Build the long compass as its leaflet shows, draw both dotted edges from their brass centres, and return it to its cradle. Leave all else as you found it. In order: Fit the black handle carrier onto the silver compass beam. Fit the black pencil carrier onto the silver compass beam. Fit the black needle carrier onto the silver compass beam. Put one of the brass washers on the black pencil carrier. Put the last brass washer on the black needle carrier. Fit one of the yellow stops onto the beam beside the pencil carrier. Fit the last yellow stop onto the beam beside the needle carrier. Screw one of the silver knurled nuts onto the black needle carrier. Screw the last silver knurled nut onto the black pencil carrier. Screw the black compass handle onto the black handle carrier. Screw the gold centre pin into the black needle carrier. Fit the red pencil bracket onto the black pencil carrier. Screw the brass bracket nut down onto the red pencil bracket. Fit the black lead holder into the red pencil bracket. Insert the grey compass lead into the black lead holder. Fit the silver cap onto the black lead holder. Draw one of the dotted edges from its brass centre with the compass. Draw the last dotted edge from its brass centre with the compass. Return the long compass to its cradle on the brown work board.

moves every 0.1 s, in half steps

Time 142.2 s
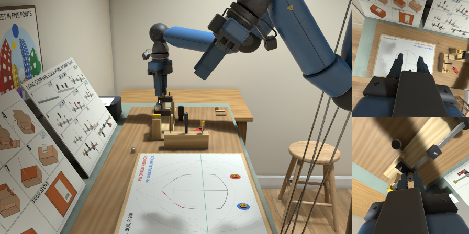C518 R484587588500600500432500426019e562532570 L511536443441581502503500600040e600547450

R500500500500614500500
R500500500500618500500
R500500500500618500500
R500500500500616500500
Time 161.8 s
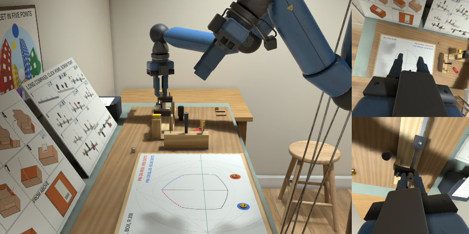C518 R484588588500600500408500462020e562532570 L511536443441581502503500600040e600547450

hold
hold
R500500500500508500500
R500500500500546500500
R500500500500588500500
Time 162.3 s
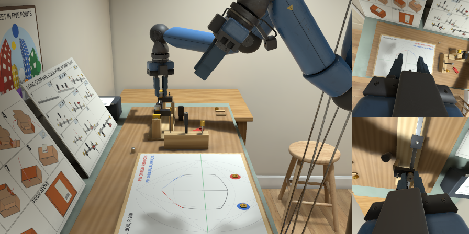C518 R484588588500600500403500476020e562532570 L511536443441581502503500600040e600547450

R500500500500608500500
R500500500500610500500
R500500500500610500500
R502500500500612500500
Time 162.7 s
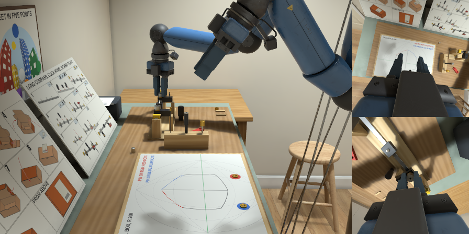C518 R484588588500600500417500555020e562532570 L511536443441581502503500600040e600547450

R502500500500612500500
R500500500500610500500
R500500500500610500500
R500500500500612500500
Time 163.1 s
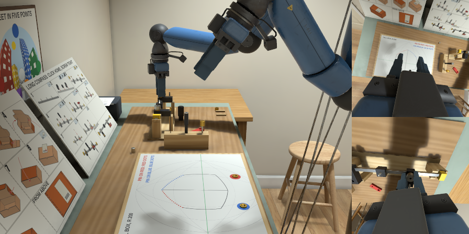C518 R484588588500600501486499599020e562532570 L511536443441581502503500600040e600547450

R502500500500612500500
R502500500500610502500
R500500500500612502500
R500500500500612500500
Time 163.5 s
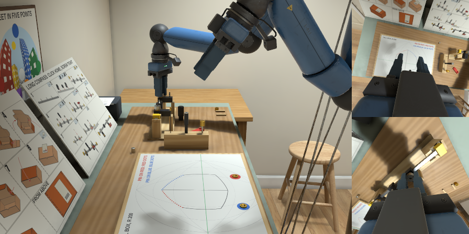C518 R484588588500600500565500576020e562532570 L511536443441581502503500600040e600547450

R500500500500612500500
R502500500500612500500
R500500500500614500500
R500500500500614500500
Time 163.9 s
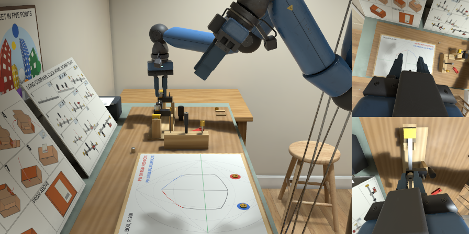C518 R484588588501600500600499503020e561532570 L511536443441581502503500600040e600547450

R502500500500616500500
R502500500500614500500
R502500500500614500500
R502500500500614500500
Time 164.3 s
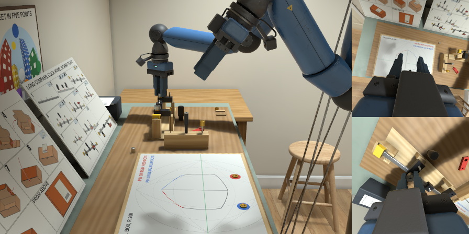C518 R484588588501600500568499427020e561532570 L511536443441581502503500600040e600547450

R502500500500614502500
R500500500500606502500
R500500500500566500500
R500500500500524500500
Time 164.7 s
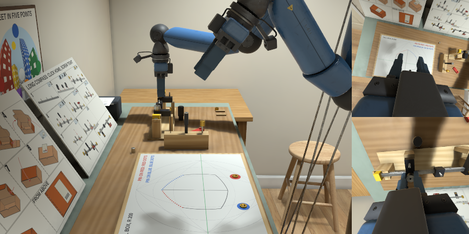C518 R484588588500600500505500400020e562532570 L511536443441581502503500600040e600547450

hold
hold
hold
R500498500500502500515
hold
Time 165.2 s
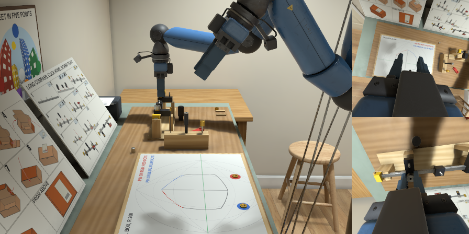C518 R484588588500600500504500400021e562532570 L511536443441581502503500600040e600547450

hold
hold
hold
hold
R500488500
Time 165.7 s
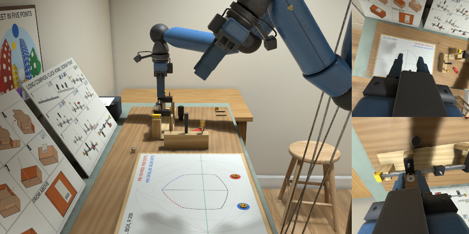C518 R484587588500600500503500400034e562532570 L511536443441581502503500600040e600547450

R500474500500498500506
R500472500500484500500
R500478498500466500500
R500484498500446500500
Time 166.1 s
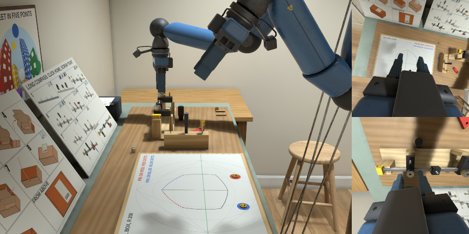C518 R484582588500600500521500402040e562532570 L511536443441581502503500600040e600547450

R500490498500430498500
R502494500500422498500
R502494500500418500500
R502494498500418500500
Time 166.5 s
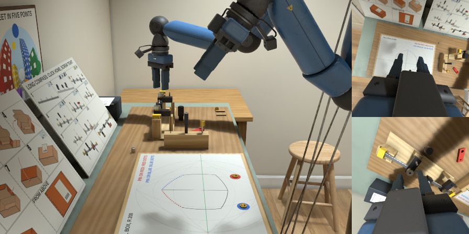C518 R484581588500600500573500431040e561532570 L511536443441581502503500600040e600547450

R502494498500418500500
R500492498500418500500
R500492498500418500500
R500492498500418500500
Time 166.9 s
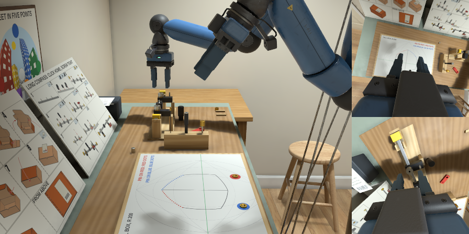C518 R484579587500600500599500487040e561532570 L511536443441581502503500600040e600547450

R502494498500418500500
R502494500500418500500
R500494500500420500500
R500494500500430500500
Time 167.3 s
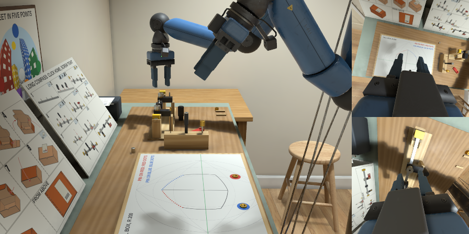C518 R484578587500600500589500546040e561532570 L511536443441581502503500600040e600547450

R500494498500442500500
R500496498500458500500
R500498500500474498500
R502498500
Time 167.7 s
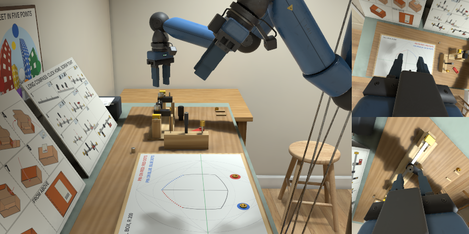C518 R484577587501600500573499569040e561532570 L511536443441581502503500600040e600547450

R500498500500498500500
R500500500
hold
B499500500
B490502500
B476506501
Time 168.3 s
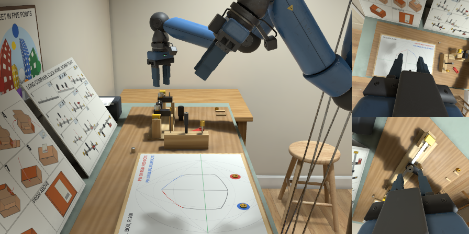C518 R485578587501600500573499569040e563532569 L512536443441581502503500600040e602547449

B463510501
B459511501
B464509501
B477506501
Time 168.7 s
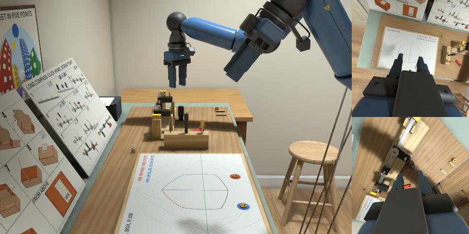C518 R503576581500600500572500569040e578532564 L531535437440580502502500600040e618547444

hold
hold
hold
hold
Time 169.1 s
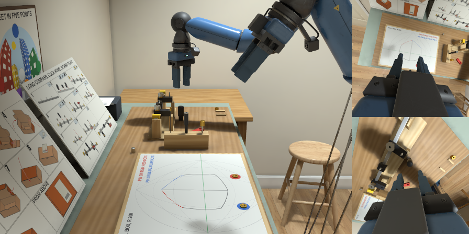C518 R503578581501600500572499569040e580532564 L530536437441581502502500600040e620547444

hold
hold
hold
hold
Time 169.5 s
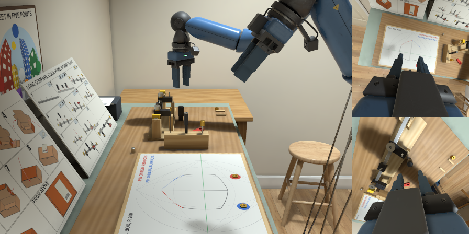C518 R504576581500600500572500569040e580532564 L532535437440580502502500600040e620547444

hold
hold
R495518503 B500500500
R500532502
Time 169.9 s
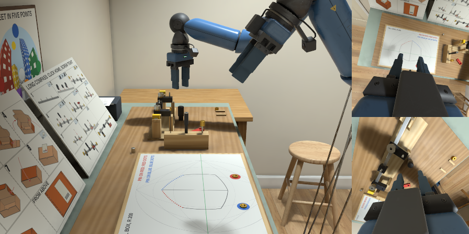C518 R503579581501600500572499569040e580532564 L530536437441581501502500600040e620547444

R504548501
R502556502
R497550504
R495532503
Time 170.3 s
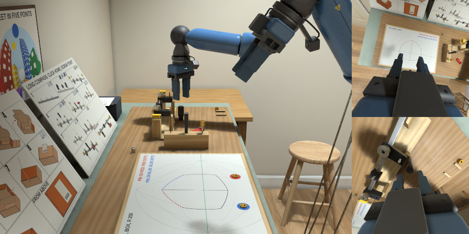C518 R503590581501600500572499569040e581532564 L532536437441580502502500600040e620547444

R496516501
hold
hold
hold
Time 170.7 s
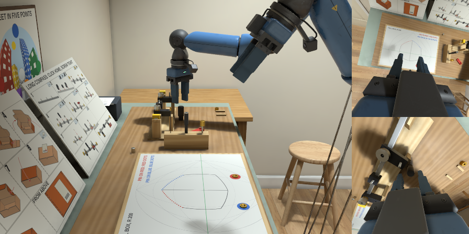C518 R503592582501600500572499569040e580532564 L531536437441581502502500600040e620547444

hold
R500500500
hold
hold
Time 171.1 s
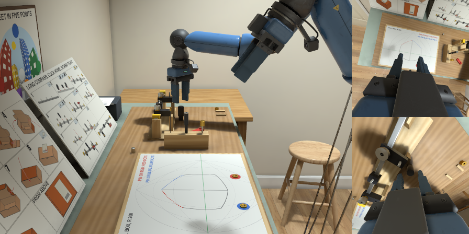C518 R503592582500600500572500569040e581532564 L531536437441581502502500600040e620547444

R500500500
hold
R502500500
R502512498
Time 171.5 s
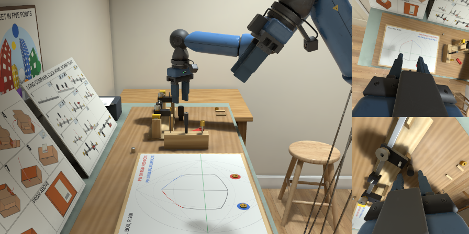C518 R503592582500600500572500569040e581532564 L531536437441581502502500600040e620547444

R503526496498502502500
R503538496
R502542498
R500534500
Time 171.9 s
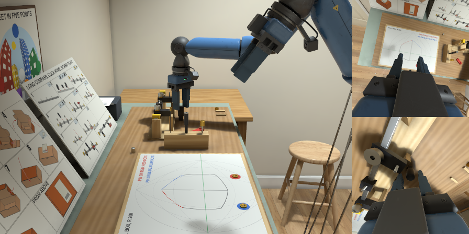C518 R503600581500600499573501568040e581532564 L531536437441581502502500600040e620547444

R500524500
R500512500
hold
hold
R502500500500500500460
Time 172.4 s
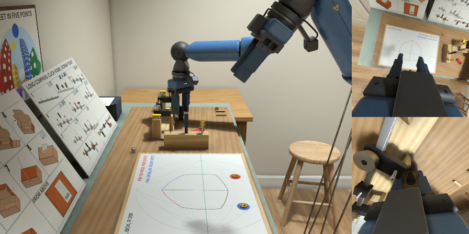C518 R503603581500600499573501568040e580531564 L531536437441581502502500600040e620547444

hold
hold
hold
hold
hold
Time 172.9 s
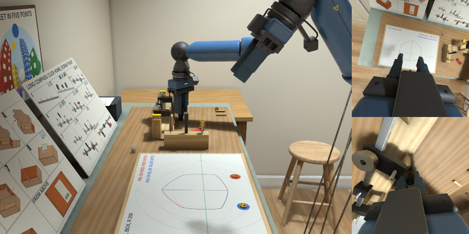C518 R503603581500600499573501568023e581532564 L531536437441581502502500600040e620547444

hold
hold
R500484500
R500466500500498500500
R498440498500494500500
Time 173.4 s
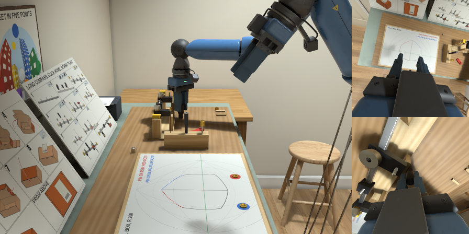C518 R503600581500600499573501569022e581532564 L531536437441581502502500600040e620547444

R496422497500484500500
R493428495500458500500
R487448492500436498500
R483468490500424498500
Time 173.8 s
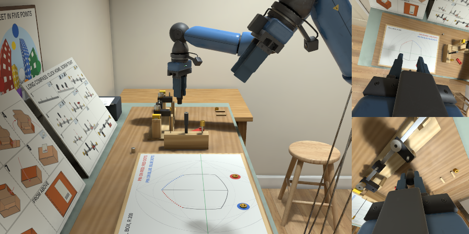C518 R502585580500600499549501587022e580531564 L531536437441581502502500600040e620547444

R483482490500418500500
R485486490500416500500
R485486490500416500500
R485486490500416500500
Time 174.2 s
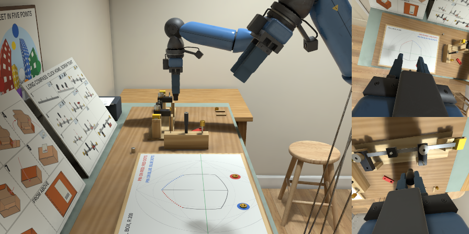C518 R498582578501600499488501599022e576529563 L531536437441581502502500600040e620547444

R484486488500416502500
R484486488500416502500
R485486490502416500500
R483486492502416500500
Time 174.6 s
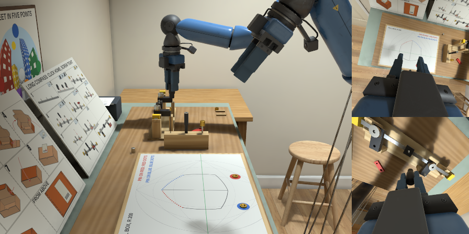C518 R494579575500600500431500572022e573526562 L531536437441581502502500600040e620547444

R483486490500416500500
R485486490500416500500
R485486490500416500500
R485486490500416500500
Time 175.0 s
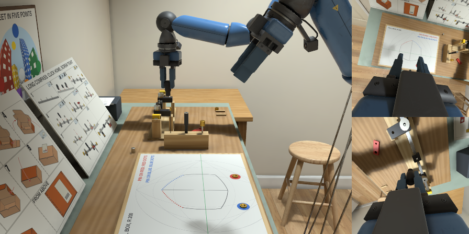C518 R491576573500600500401500516022e570523561 L531536437441581502502500600040e620547444

R483484490500416500500
R483484490500416500500
R485486490500416500500
R483486490500416500500
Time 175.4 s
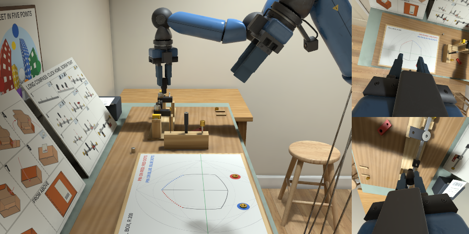C518 R487573571500600500411500454022e566520561 L531536437441581502502500600040e620547444

R483486490500416500500
R485488490500418502500
R487494490500424502500
R491512493500444500500
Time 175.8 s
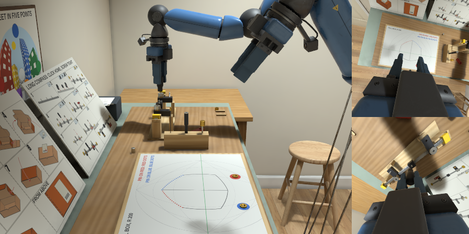C518 R484571568500600500454500411022e563518560 L531536437441581502502500600040e620547444

R493530495500462500500
R496532497500480500500
R500522500
R500512500
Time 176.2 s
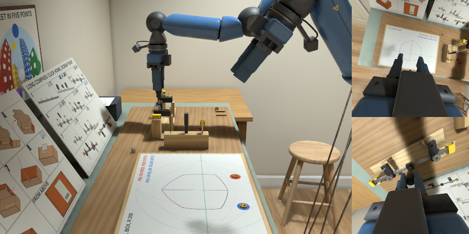C518 R483576568500600500471500404022e562517560 L531536437441581502502500600040e620547444

hold
hold
hold
hold
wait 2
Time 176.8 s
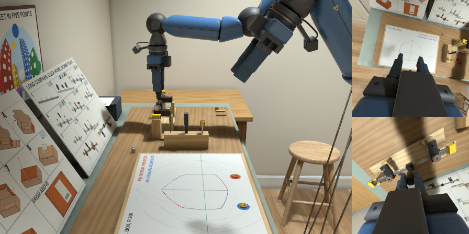C518 R483577568500600500471500404022e562516560 L531536437441581502502500600040e620547444

R502508500
R504516501
R504518501
R502518500
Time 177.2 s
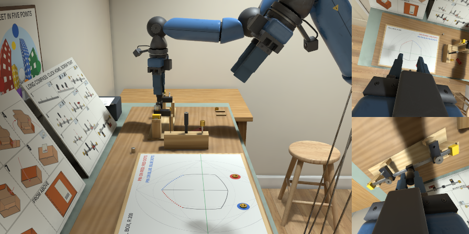C518 R483581568500600500470500404022e563517560 L531536437441581502502500600040e620547444

hold
hold
hold
R500504500500546502500
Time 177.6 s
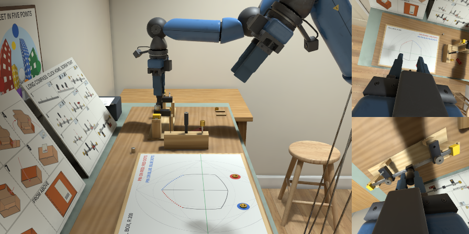C518 R483581568500600500466500406022e563517560 L531536437441581502502500600040e620547444

R500504500500592502500
R500504500500608500500
R500504500500610500500
R500504500502610500500
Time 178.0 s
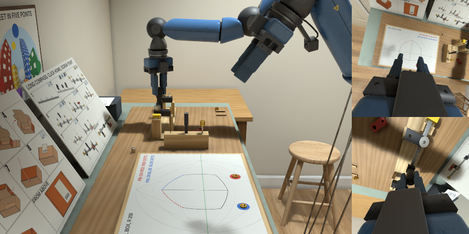C518 R483581568500600500409500459022e562516560 L531536437441581502502500600040e620547444

R500504500502610500500
R500504500502610502500
R500504500502612502500
R500504500502612500500
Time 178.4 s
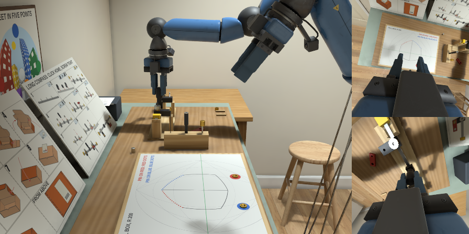C518 R483581568500600500409500541022e562516560 L531536437441581502502500600040e620547444

R500504500502610500500
R500504500502610500500
R500504500502612500500
R500502500500610500500
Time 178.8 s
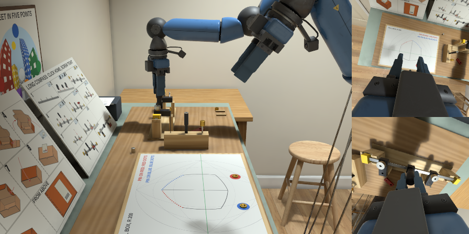C518 R483581568500600500468500595022e562516560 L531536437441581502502500600040e620547444

R500502500500610500500
R500502500500610500500
R500502500500610500500
R500502500500610500500
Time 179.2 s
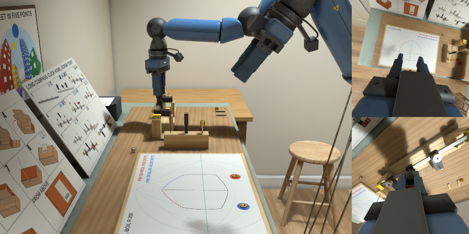C518 R483581568500600500549500587022e562516560 L531536437441581502502500600040e620547444

R500502500500610500500
R500502500500610500500
R500502500500610500500
R500502500500610500500
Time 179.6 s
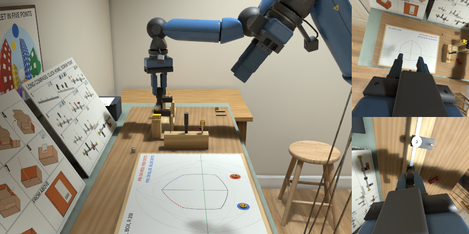C518 R483581568500600500598500522022e562517560 L531536437441581502502500600040e620547444

R500502500500608500500
R500502502500608502500
R500502502500610502500
R500502502498610500500
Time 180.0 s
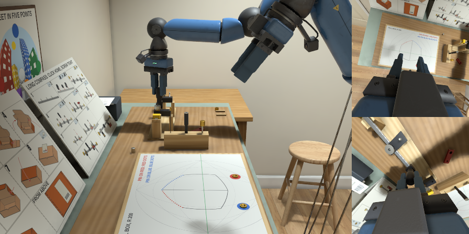C518 R483581568500600500582500443022e563517560 L531536437441581502502500600040e620547444

R500502500500608500500
R500502500500610502500
R500502500500602502500
R500502500500564502500
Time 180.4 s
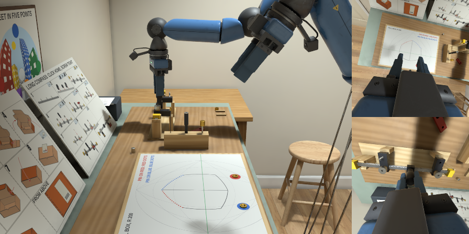C518 R483581568500600500520500402022e563517560 L531536437441581502502500600040e620547444

hold
hold
R500502500500500500500
hold
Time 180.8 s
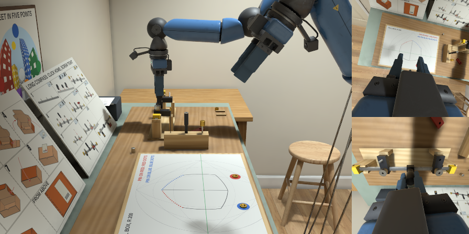C518 R483581568500600500515500401022e563517560 L531536437441581502502500600040e620547444

hold
R500502500500498500510
R500502500500498500507
hold
hold
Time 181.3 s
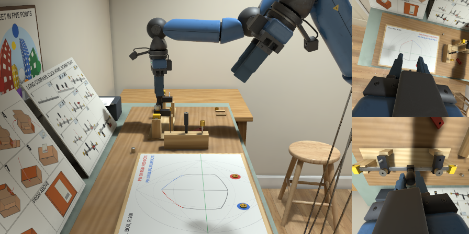C518 R483581568500600500516500401032e563517560 L531536437441581502502500600040e620547444

R500500500500492502500
R500496500500450502500
R500496500500406500500
R500498500500388500500
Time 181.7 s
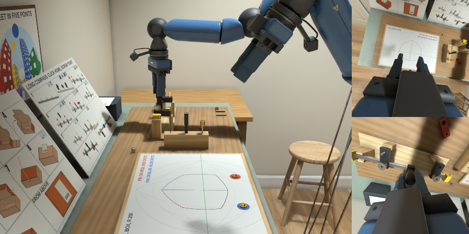C518 R483581568500600500550500414029e563517560 L531536437441581502502500600040e620547444

R500498500500384500500
R500500500500384500500
R500500500500384500500
R500500500500384500500
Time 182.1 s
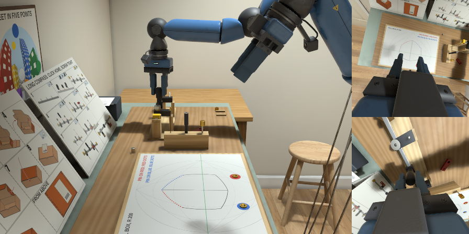C518 R483581568500600500599500484029e563517560 L531536437441581502502500600040e620547444

R500498500500384500500
R502498500500382500500
R502500500500382500500
R502500500500384500500
